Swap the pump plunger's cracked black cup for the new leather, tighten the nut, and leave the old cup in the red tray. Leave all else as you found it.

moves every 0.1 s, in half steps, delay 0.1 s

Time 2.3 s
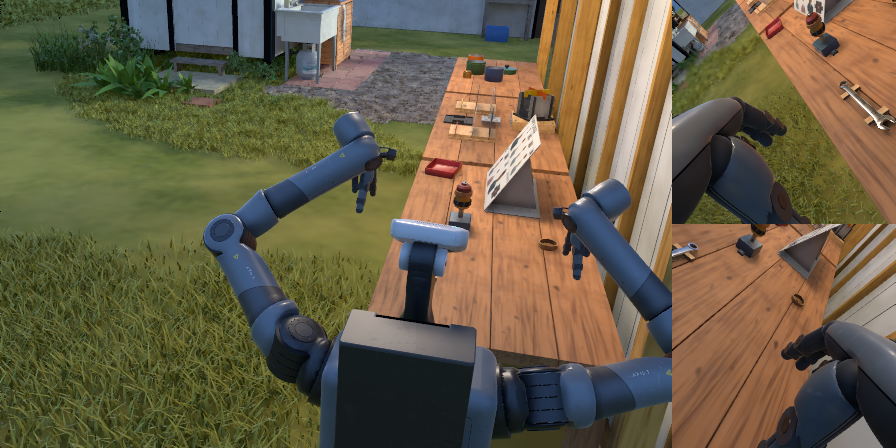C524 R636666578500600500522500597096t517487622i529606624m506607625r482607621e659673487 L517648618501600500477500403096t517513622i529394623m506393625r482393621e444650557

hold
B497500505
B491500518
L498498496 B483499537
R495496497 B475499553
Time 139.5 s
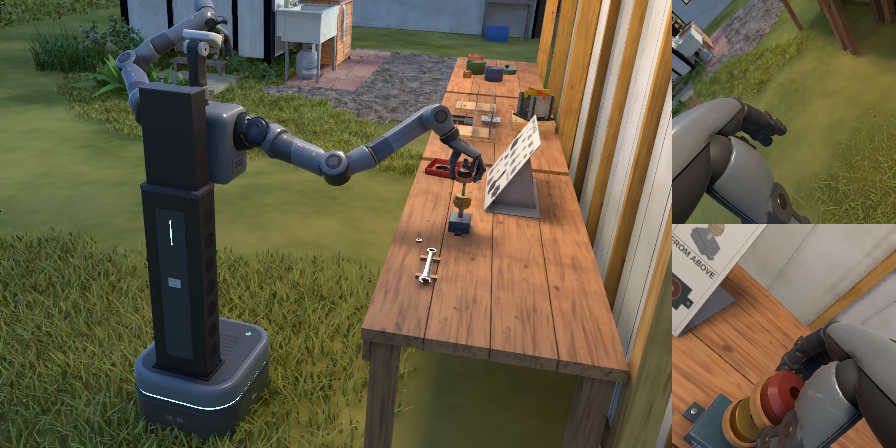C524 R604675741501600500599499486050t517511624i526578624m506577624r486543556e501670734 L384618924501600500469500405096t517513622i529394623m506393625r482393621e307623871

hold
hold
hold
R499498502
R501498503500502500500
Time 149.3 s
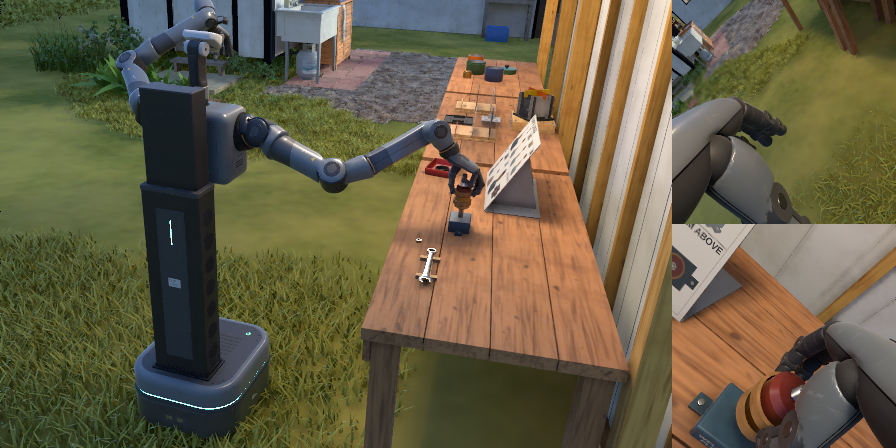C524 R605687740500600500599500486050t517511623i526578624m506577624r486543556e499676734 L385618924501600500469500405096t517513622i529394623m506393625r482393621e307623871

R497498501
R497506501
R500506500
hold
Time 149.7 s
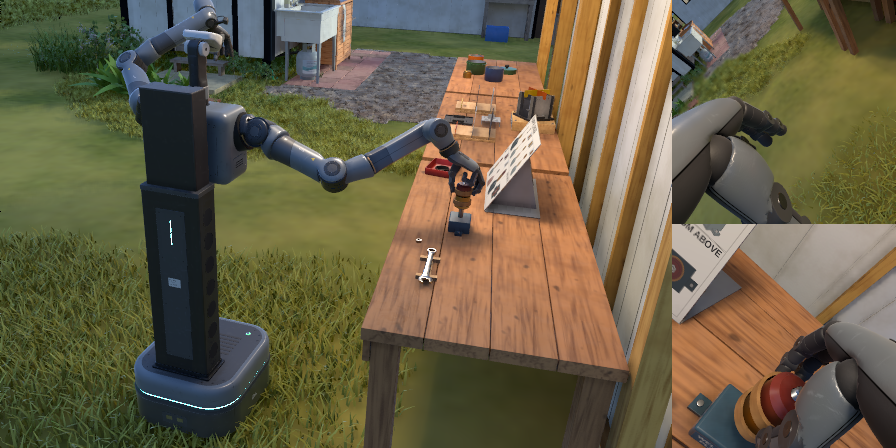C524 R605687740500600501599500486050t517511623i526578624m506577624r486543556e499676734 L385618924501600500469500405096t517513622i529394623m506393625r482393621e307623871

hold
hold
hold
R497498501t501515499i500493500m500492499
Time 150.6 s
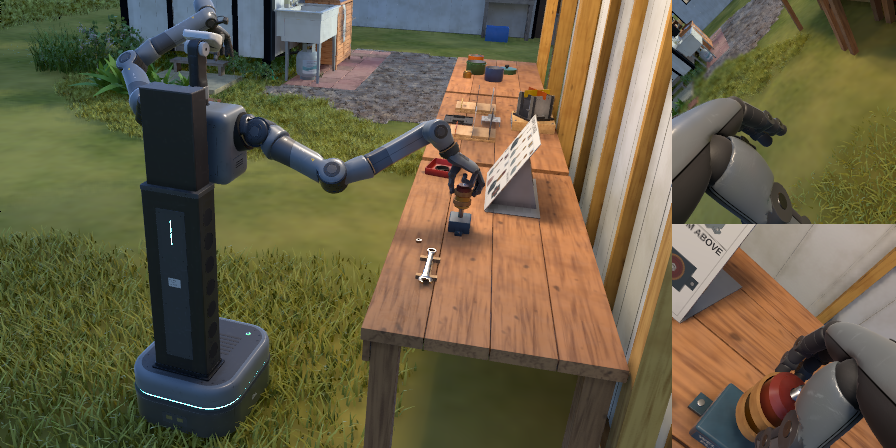C524 R605687740500600500599500486054t517509624i527580625m506579625r486543556e499676734 L385618924501600500469500405096t517513622i529394623m506393625r482393621e307623871

Rt500495500i501506500m500507500r500499502
Rt500492500i501510500m500511500r500499505
Rt500494500r500499505
Rt500497500r500499505
Rr500499505
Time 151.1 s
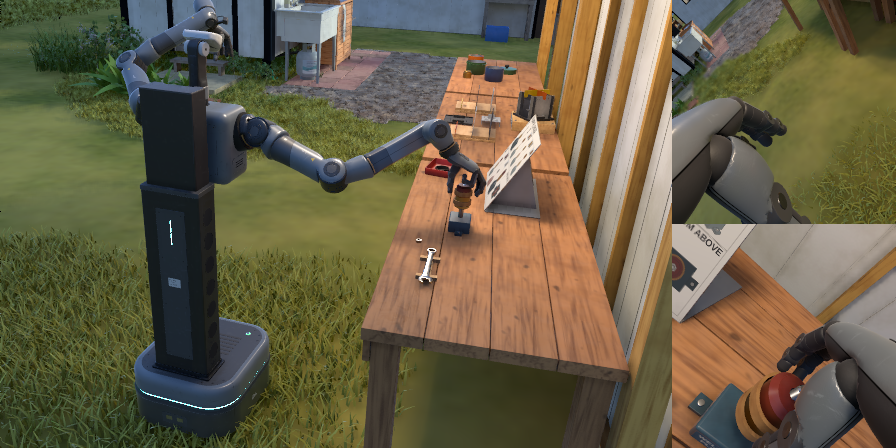C524 R605687740500600500599500486070t517502624i527589625m506589625r487542560e499676734 L385618924501600500469500405096t517513622i529394623m506393625r482393621e307623871

Ri500501500r500499504
R500496500r500499503
R500478500r500499502
R499454502
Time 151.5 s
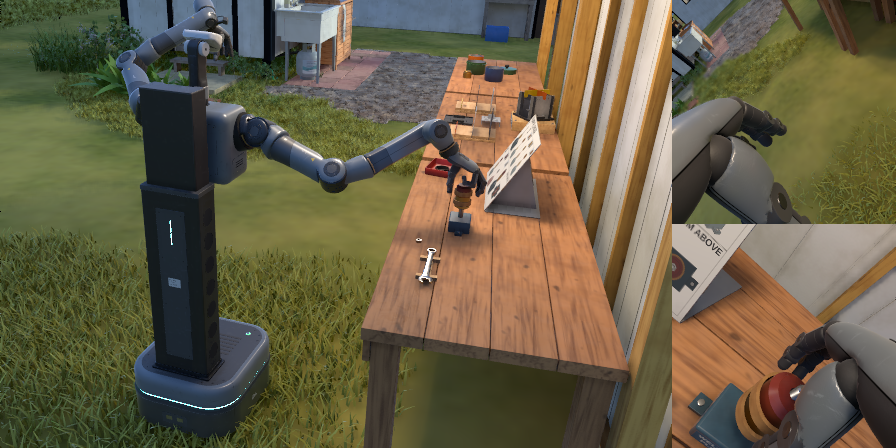C524 R605687740500600500599500486073t517502624i528591625m506591625r487541565e499676734 L385618924501600500469500405096t517513622i529394623m506393625r482393621e307623871

R498436503
R495430501
R481444489
R464466474
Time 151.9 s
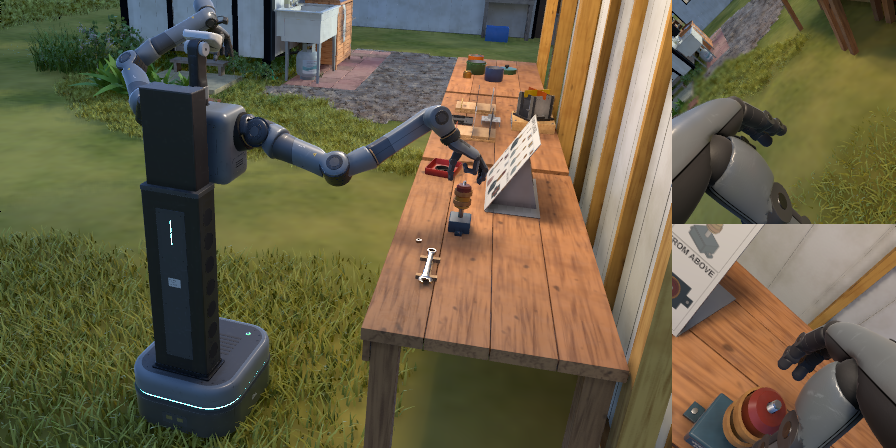C524 R604674741500600501599500486073t517502624i528591625m506591625r487540567e502670736 L385618924501600500469500405096t517513622i529394623m506393625r482393621e307623871

R446488457
R434500447e463538460
R429506444
R427506443
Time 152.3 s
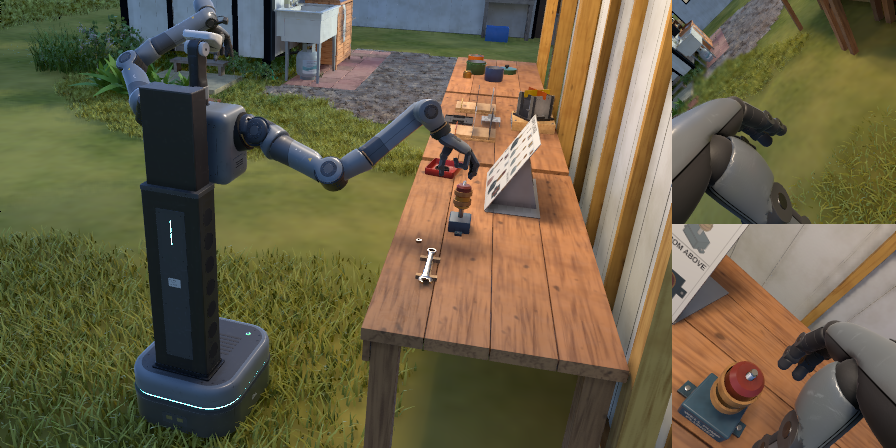C524 R594670732501600501599499486073t517502624i528591625m506591625r487540567e497675730 L385618924501600500469500405096t517513622i529394623m506393625r482393621e307623871

R428506446499500502500
R429504447
R444504458
R462504470
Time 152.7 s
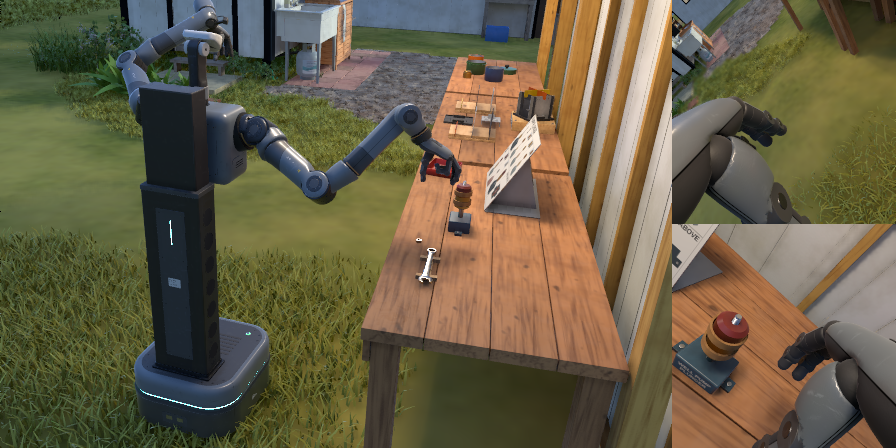C524 R578671720501600500599499486073t517502624i528591625m506591625r487540567e487683723 L385618924501600500469500405096t517513622i529394623m506393625r482393621e307623871

R481502484
hold
hold
hold
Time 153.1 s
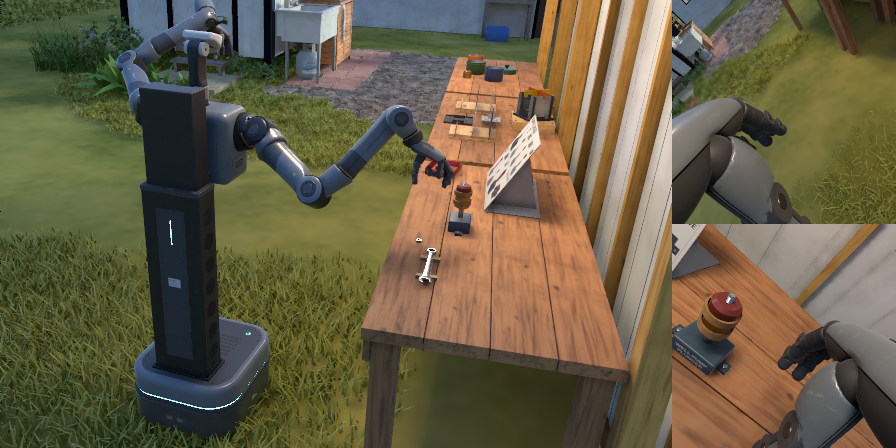C524 R573672716500600500599500486073t517502624i528591625m506591625r487540567e484686722 L385618924501600500469500405096t517513622i529394623m506393625r482393621e307623871

hold
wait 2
R500502500
hold
hold
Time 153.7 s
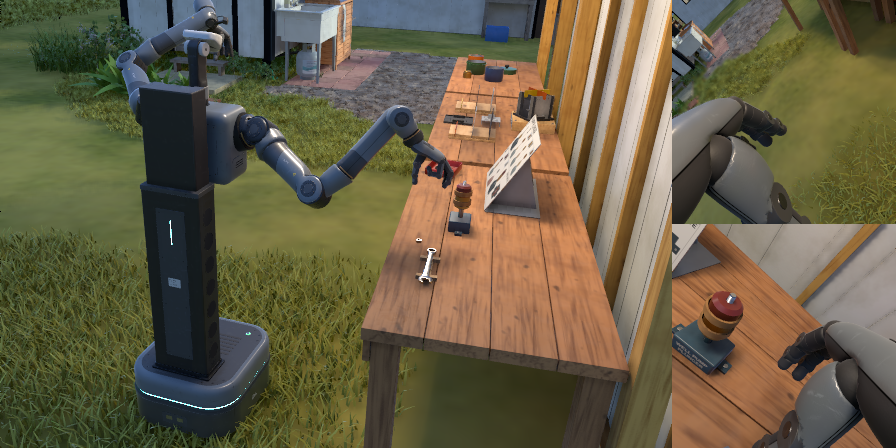C524 R573672716500600500599500486073t517502624i528591625m506591625r487540567e484686722 L385618924501600500469500405096t517513622i529394623m506393625r482393621e307623871

hold
Ri500501500
Rt500497500i500504500m500488497
Rt500491500i501509500m500466482
Rt500488499i501511500m500458464
Rt501489498i501510499m500467455
hold
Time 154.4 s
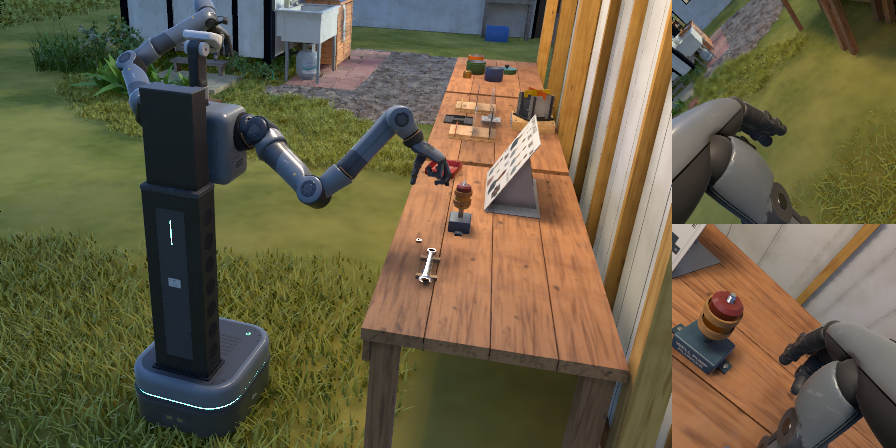C524 R573672716500600500599500486070t516493624i528600625m506559608r487540567e484686722 L385618924501600500469500405096t517513622i529394623m506393625r482393621e307623871

hold
hold
hold
R494516494t500508502i500498501m500500499
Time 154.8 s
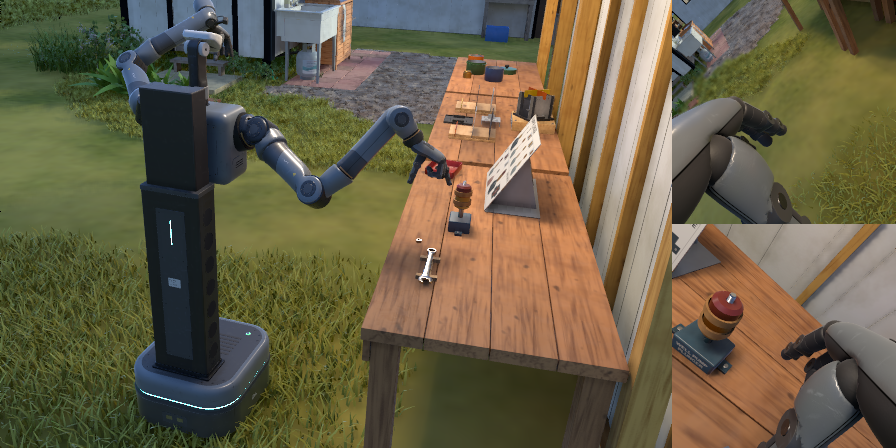C524 R573672716500600500599500486071t517487622i529606624m506544576r487540567e484686722 L385618924501600500469500405096t517513622i529394623m506393625r482393621e307623871

R487534487t499514502i499492502
R483546485t500517498i499489501
R481550484t500513495i499488500
R480550483t500510489i499490496
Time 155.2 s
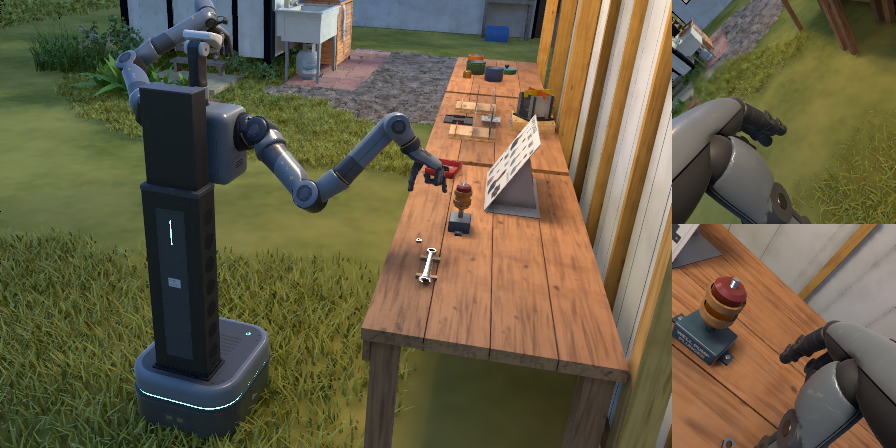C524 R570680714500600500599500486050t517503623i528596625m506544575r487540567e479692722 L385618924501600500469500405096t517513622i529394623m506393625r482393621e307623871

R480552483t500511486i499489490
R481550484t500511489i499487485e463528497
R480550483t500511494i499489488
R480550483t500509498i499490493
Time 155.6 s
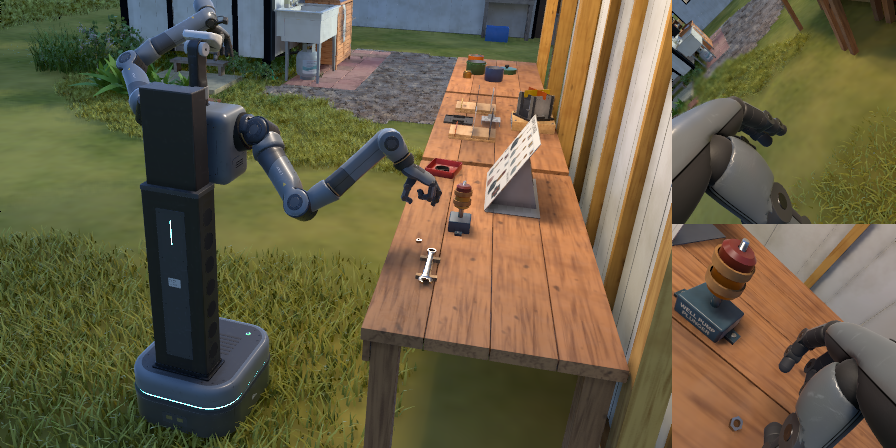C524 R566690711500600500599500486031t517515610i527582616m506544575r487540567e473698722 L385618924501600500469500405096t517513622i529394623m506393625r482393621e307623871

R480552486t500505499i499491498
R480552486t500503500i499494500
R481550484i500496500
R485538486
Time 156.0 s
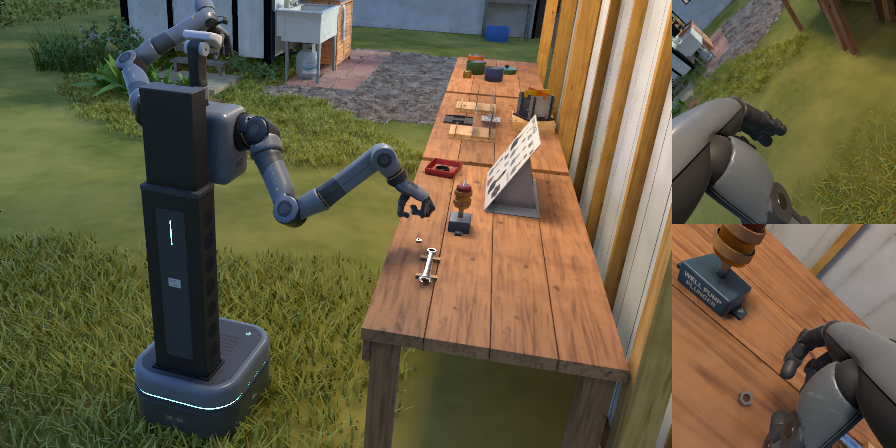C524 R562702708500600501599500486017t517523607i526570609m506544575r487540567e465704723 L385618924501600500469500405096t517513622i529394623m506393625r482393621e307623871

R489526491t500501500
R495512497t500500499i500497499
Ri500499500
hold
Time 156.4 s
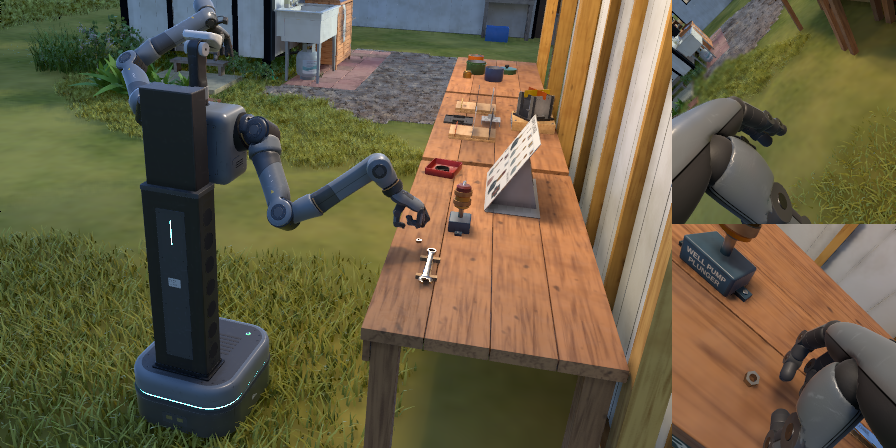C524 R559708706500600501599500486015t517524608i526568609m506544575r487540567e461706724 L385618924501600500469500405096t517513622i529394623m506393625r482393621e307623871

Ri500501500
R500500500500502500500t500501501
R505504503500510500500
R510508506500518500500
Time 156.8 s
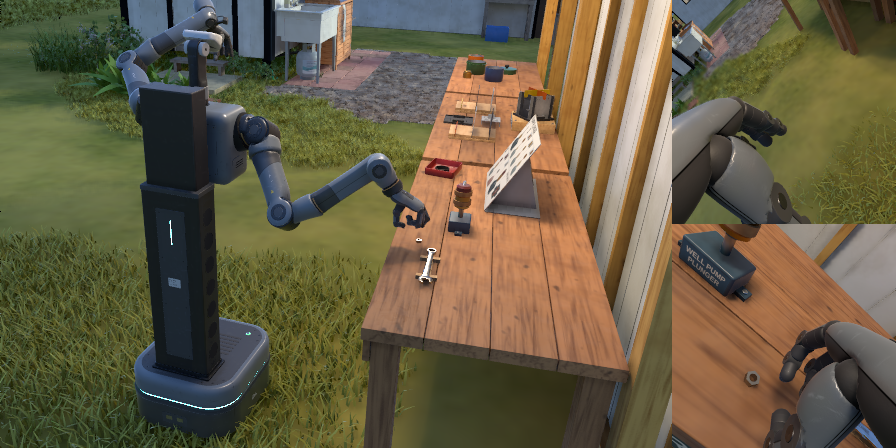C524 R559708706500600501599500484015t517524608i526568609m506544575r487540567e461707724 L385618924501600500469500405096t517513622i529394623m506393625r482393621e307623871

R516510509500526500500
R517512510500530500500
R517512510498530499500
R517512510498530499500
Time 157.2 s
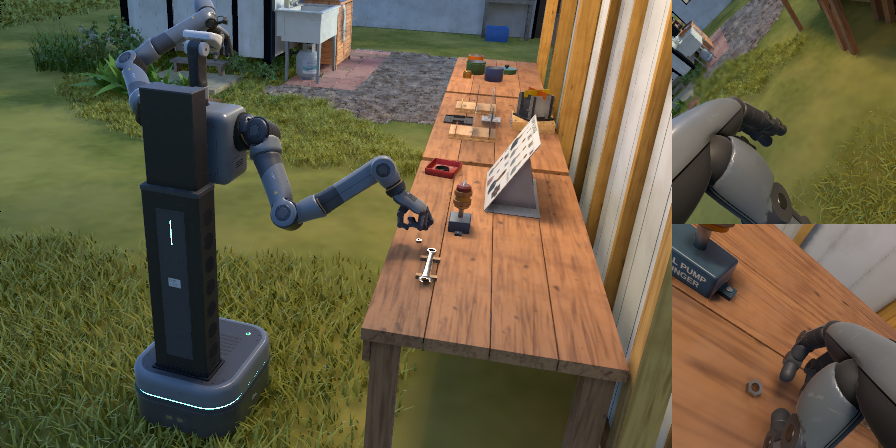C524 R563711708500600500593500462015t517525608i526568609m506544575r487540567e464708728 L385618924501600500469500405096t517513622i529394623m506393625r482393621e307623871

R517512510501532498500
R516514509501530498500
R512522507500520500500
R505528503499510502500
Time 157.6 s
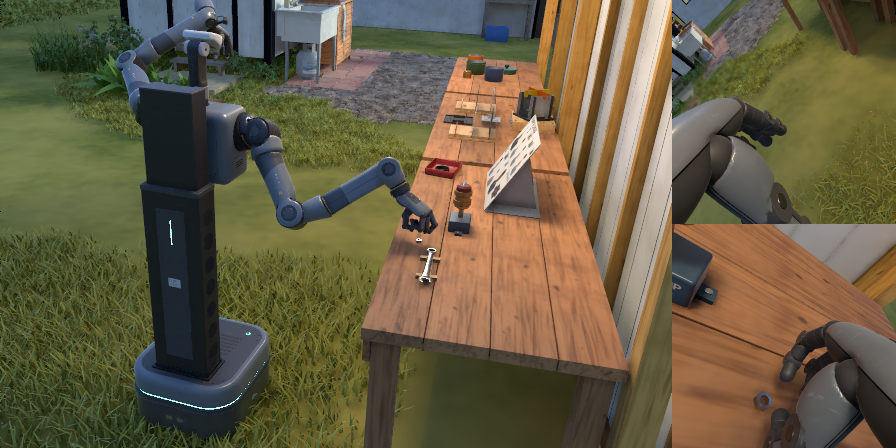C524 R566713710500600500584500445015t517525608i526568609m506544575r487540567e467709731 L385618924501600500469500405096t517513622i529394623m506393625r482393621e307623871

R501528498500504500500
R500520500
R500514500
R500510500
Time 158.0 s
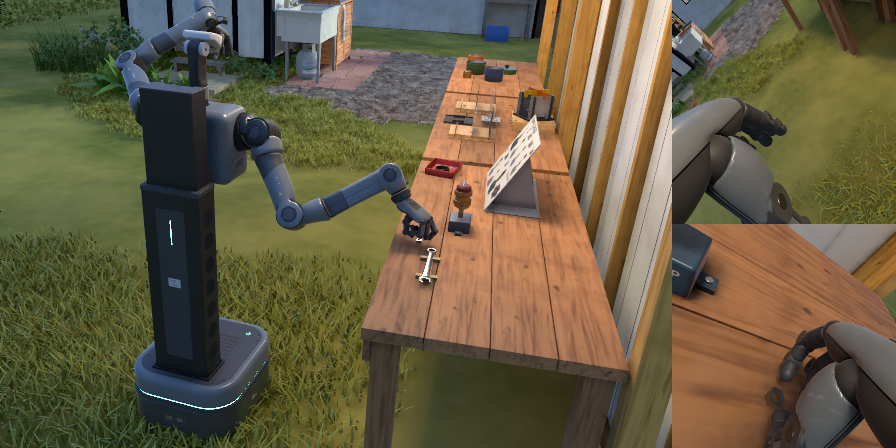C524 R567719710500600500582500443015t517525608i526568609m506544575r487540567e467711733 L385618924501600500469500405096t517513622i529394623m506393625r482393621e307623871

R500506500
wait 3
R500500500
R500502500
R500504500
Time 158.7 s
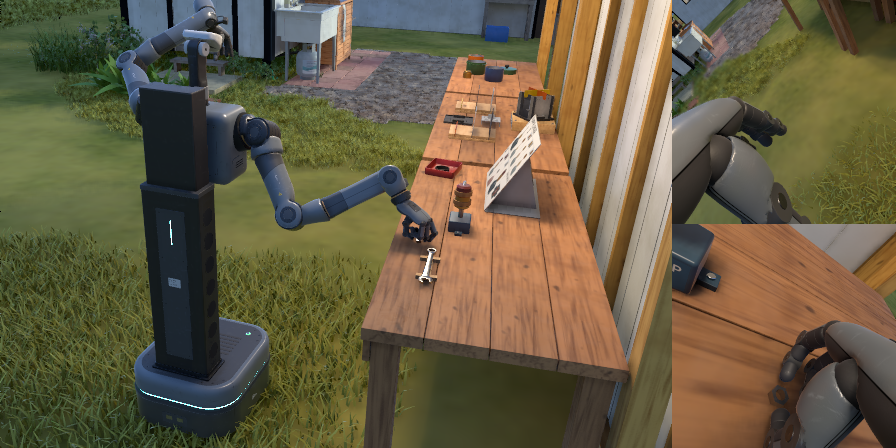C524 R567720710500600500582500443015t517525608i526568609m506544575r487540567e466711733 L385618924501600500469500405096t517513622i529394623m506393625r482393621e307623871

R500506500
R500506500
R500504500
R498504499
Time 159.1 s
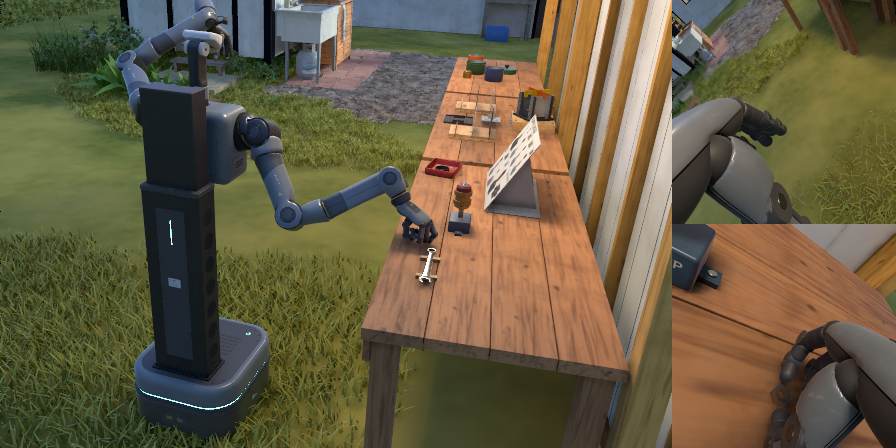C524 R567721710500600500582500443015t517525608i526568609m506544575r487540567e466712733 L385618924501600500469500405096t517513622i529394623m506393625r482393621e307623871

R498504499
R500500500
Rt499499500
hold
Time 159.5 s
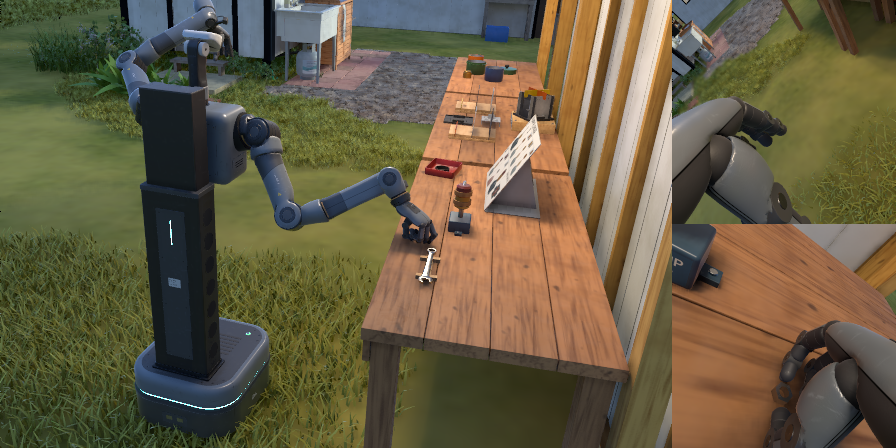C524 R567721710500600500582500443014t518525608i526568609m506544575r487540567e466712733 L385618924501600500469500405096t517513622i529394623m506393625r482393621e307623871

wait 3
Rt500502500i500498500
Rt500505500i499495500
hold
Ri499495500
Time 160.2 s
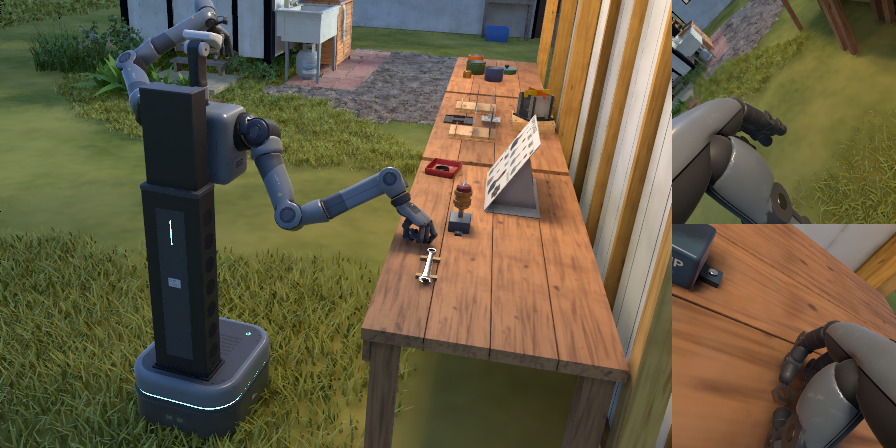C524 R567721710500600500582500443009t517528608i526564609m506544575r487540567e466712733 L385618924501600500469500405096t517513622i529394623m506393625r482393621e307623871

Ri499495500
Rt500501500i499495500
Rt500502500i499495500
Rt500499500i500499500
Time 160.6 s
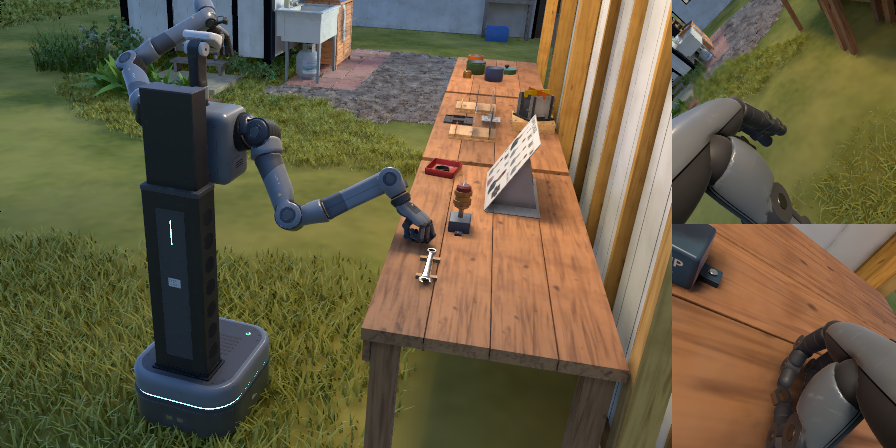C524 R567721710500600500582500443006t517530608i525560609m506544575r487540567e466712733 L385618924501600500469500405096t517513622i529394623m506393625r482393621e307623871

R500502500t501501499i500498498m500500498r500501498
Rt501502499m500500497r500500497
Rt501505498i500496498m500500497
R500502500m500500497r500500497
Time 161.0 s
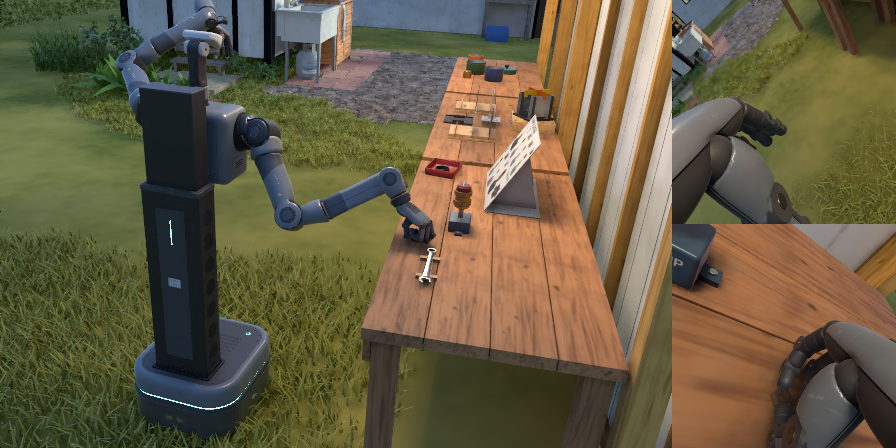C524 R567721710500600500582500443005t517529607i525559608m506544573r487540564e466712733 L385618924501600500469500405096t517513622i529394623m506393625r482393621e307623871

Rm500500497r500500497
R500502500m500500497
Rm500500497r500500497
Rt501503500m500500497
R500504500
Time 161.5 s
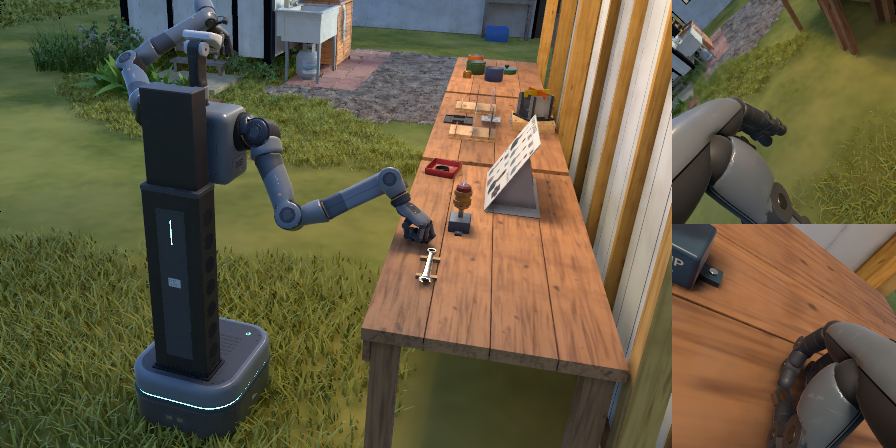C524 R567722710500600500582500443004t517530607i525559609m506544568r487540560e466712733 L385618924501600500469500405096t517513622i529394623m506393625r482393621e307623871

Rm500500498r500501499
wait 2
R500498500m500501499r500501499
R500496500
R501490498
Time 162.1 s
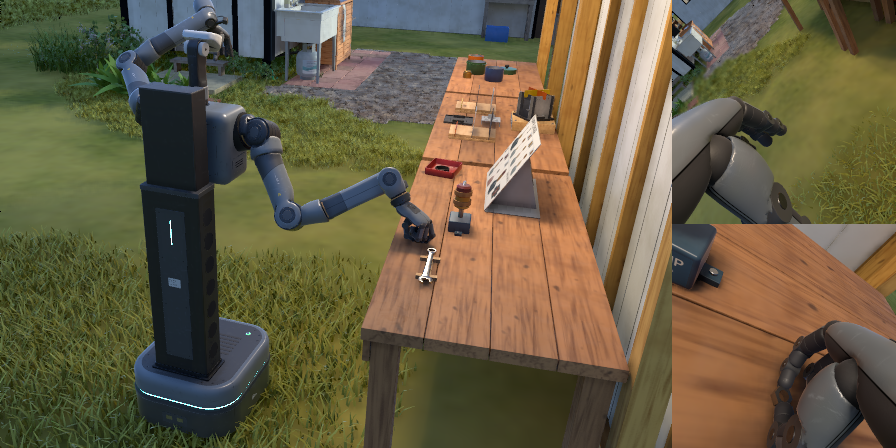C524 R567721710500600500582500443005t517530607i525559609m506544566r487541559e466712733 L385618924501600500469500405096t517513622i529394623m506393625r482393621e307623871

R500484500
R500484500
R502482501500498500500
R513464510500490500500
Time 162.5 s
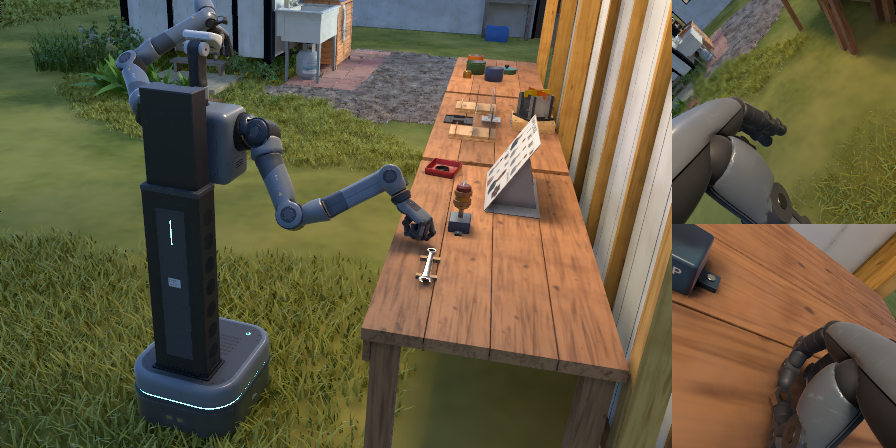C524 R567719710500600500582500443005t517530608i525559609m506545565r487542558e467711733 L385618924501600500469500405096t517513622i529394623m506393625r482393621e307623871

R524440519500482500500
R532424524499476502500
R538416527499472502500
R538416527500472500500
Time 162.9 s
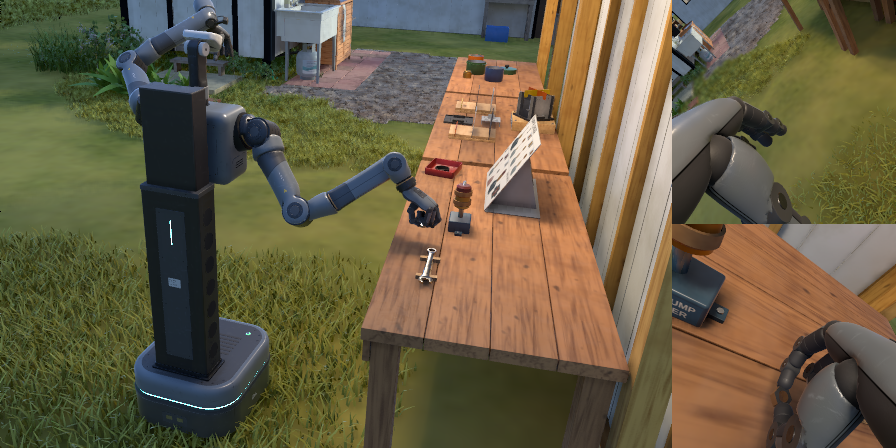C524 R573705714500600500590500456005t517530608i525559609m506545565r487542558e477703730 L385618924501600500469500405096t517513622i529394623m506393625r482393621e307623871

R538414527500472500500
R539414528500472500500
R541418529500474500500
R550426534500478500500
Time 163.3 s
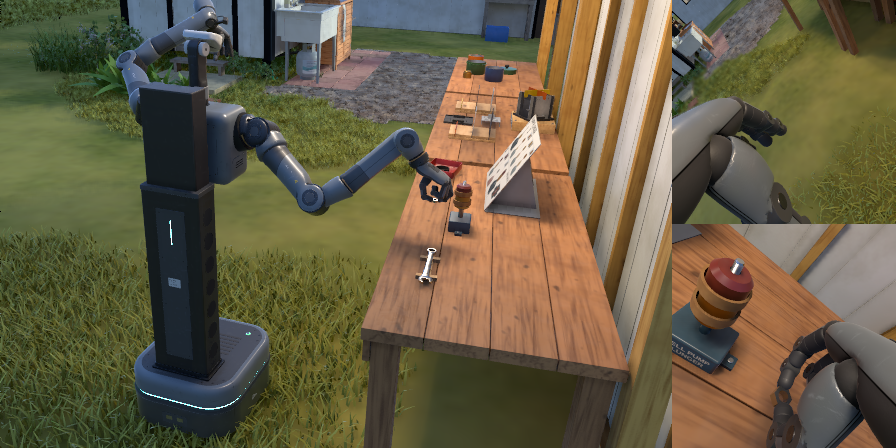C524 R580688719499600500596500473005t517530608i525559609m506545565r487542558e486694729 L385618924501600500469500405096t517513622i529394623m506393625r482393621e307623871

R559438542500484500500
R568456550
R570472551501498498500
R557488538
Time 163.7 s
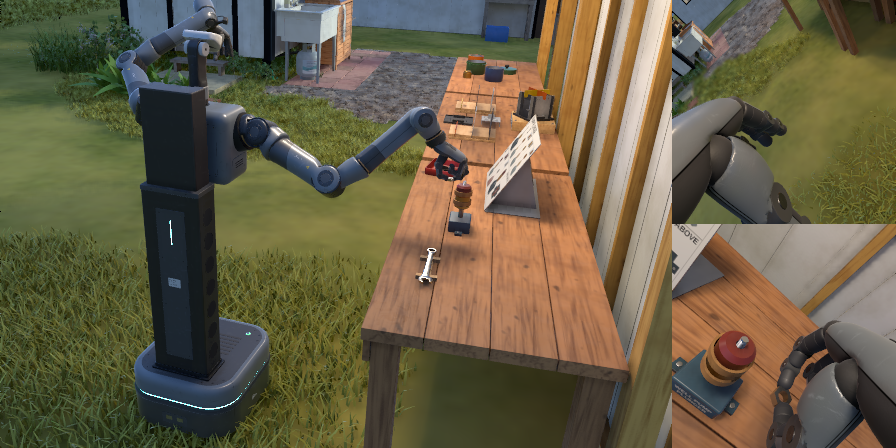C524 R593674728499600500599501486005t517530608i525559609m506545565r487542558e497679733 L385618924501600500469500405096t517513622i529394623m506393625r482393621e307623871

R535498523499500497500
R516502509
R503502502
hold
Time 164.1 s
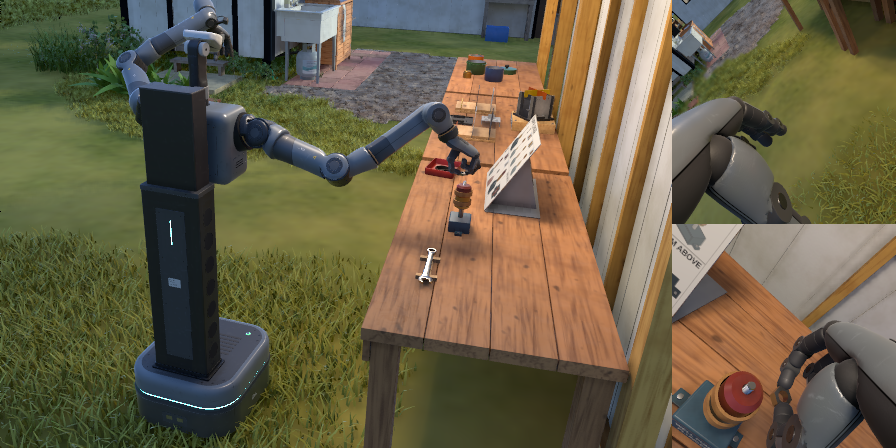C524 R601673734499600500599501486005t517530608i525559609m506545565r487542558e502672737 L385618924501600500469500405096t517513622i529394623m506393625r482393621e307623871

hold
R505504508
R509510512
R512514519
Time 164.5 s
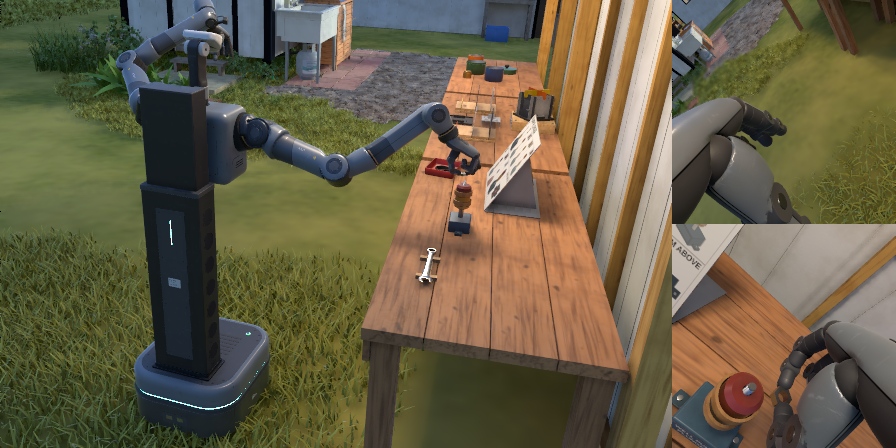C524 R602673734500600500599500486005t517530608i525559609m506545565r487542558e502672737 L385618924501600500469500405096t517513622i529394623m506393625r482393621e307623871

R515516523t500504498e502498504
R512516519
R506516510
R501514503
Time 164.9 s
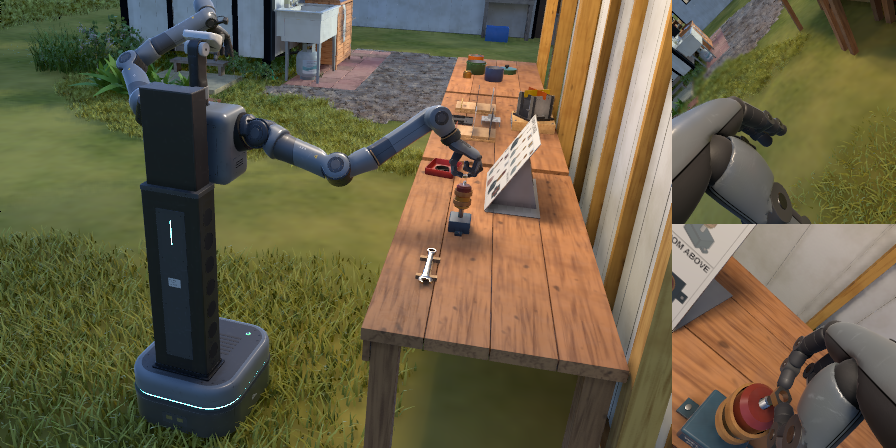C524 R605676739500600500599500486005t517530607i525559609m506545565r487542558e503672738 L385618924501600500469500405096t517513622i529394623m506393625r482393621e307623871

R500508500
hold
hold
hold
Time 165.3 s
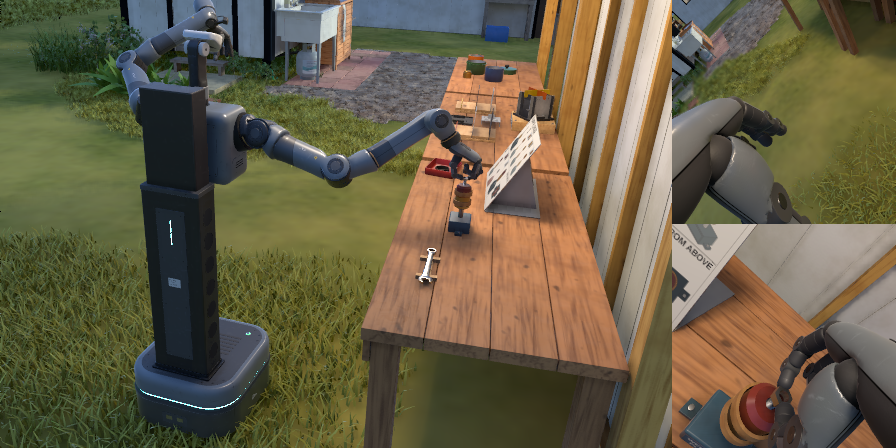C524 R605678739500600500599500486005t516530607i525559609m506545565r487542558e502674739 L385618924501600500469500405096t517513622i529394623m506393625r482393621e307623871

R500500500
R500504500
hold
R500504500
R500506500
R498506499
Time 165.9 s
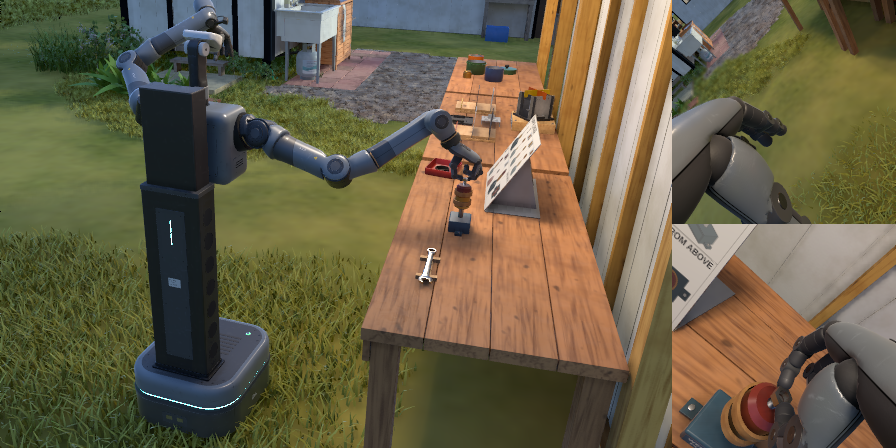C524 R605679739500600500599500486005t516530607i525559609m506545565r487542558e502674739 L385618924501600500469500405096t517513622i529394623m506393625r482393621e307623871

R498506499
R500506500
R500504500
R500504500
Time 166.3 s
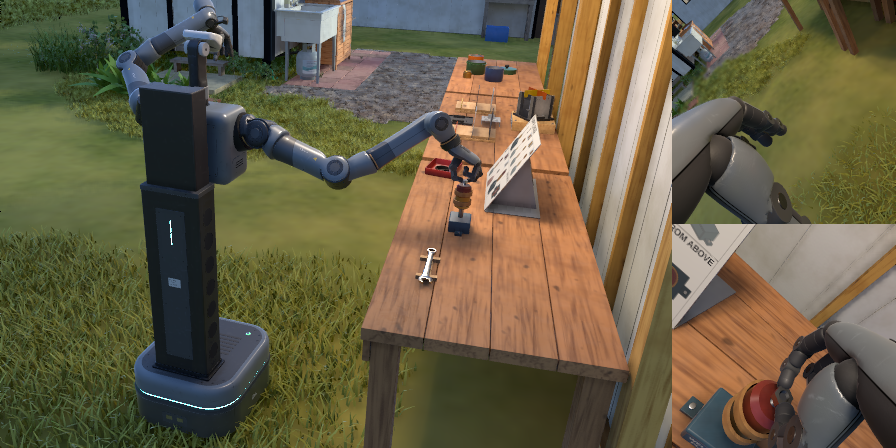C524 R605681739500600500599500486005t516531607i525559609m506545565r487542558e502675738 L385618924501600500469500405096t517513622i529394623m506393625r482393621e307623871

R500504500
R498504499
R500500500
hold
hold
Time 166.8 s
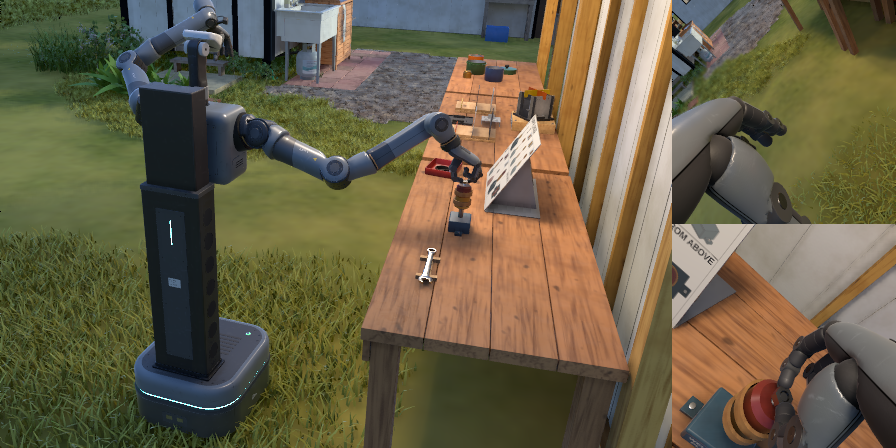C524 R605681739500600500599500486005t516530607i525559609m506545565r487542558e502675738 L385618924501600500469500405096t517513622i529394623m506393625r482393621e307623871

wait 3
Rt501502500
Rt501501500i500498499
Rt500499500i500501500
hold
Rt500498500i500502500
Rt500497500i500503500
Rt500495500i500505500
Rt501495500i501507500m500499505r500499504
Rt501498500m500500506r500499505
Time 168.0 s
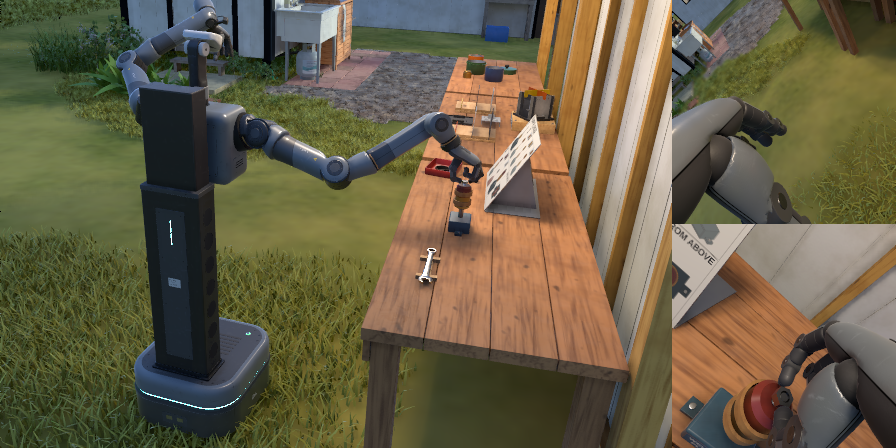C524 R605681739500600500599500486012t516526607i525563609m506545565r487542558e502675739 L385618924501600500469500405096t517513622i529394623m506393625r482393621e307623871

Rm500500506r500499506
Rt500501501m500500505r500499505
R498492499m500499504
R497482501r500500502
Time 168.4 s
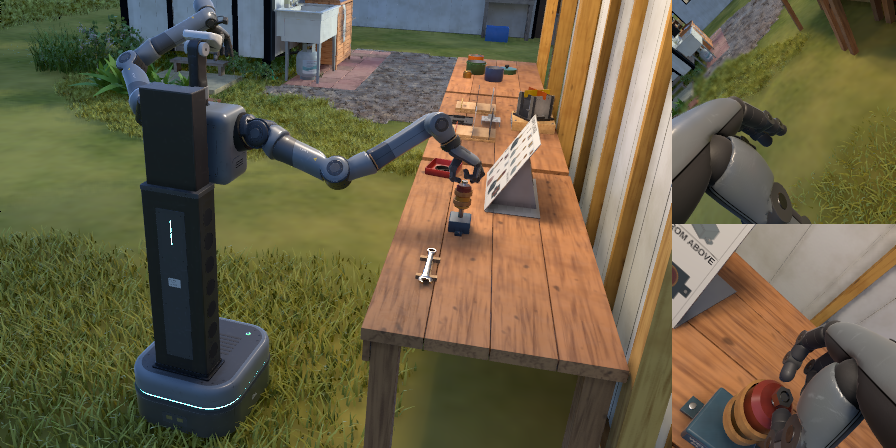C524 R605681739500600500599500486015t517524607i526568609m506544573r487540565e502675739 L385618924501600500469500405096t517513622i529394623m506393625r482393621e307623871

R499470502r500500501
R500464500
R500466500
R500476500
